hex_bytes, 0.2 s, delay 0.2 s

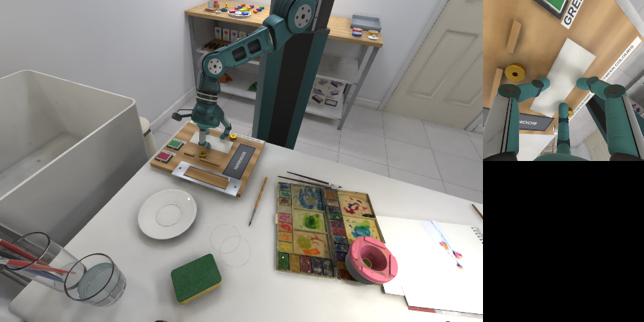R -75 495 586, 7 97 22, 35 -23 91, 50, tips 0 -34 153, 29 16 152, -28 16 152. Base. Camera 539, 4 72 69, 100 -5 0

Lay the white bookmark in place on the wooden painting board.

7F880C7CF800800800C5F800800800800800800800800800800800800
